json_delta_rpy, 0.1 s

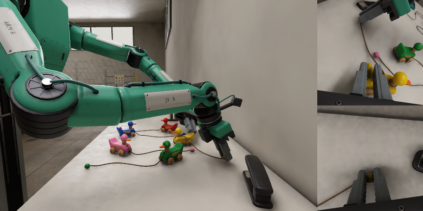R 721 -266 874, 43 8 -90, 17 -98 0, 13. L 667 -82 905, -4 -89 -46, -92 -15 37, 11. Camera 454 -798 1106, 11 98 -14, 99 -11 -1

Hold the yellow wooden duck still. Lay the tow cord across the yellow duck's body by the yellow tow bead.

{"right": {"position": {"x": 0.8, "y": -0.2, "z": -2.7}, "rotation": {"roll": 0.0, "pitch": -0.2, "yaw": -0.2}, "grip": 0.00}, "left": {"grip": 0.00}}
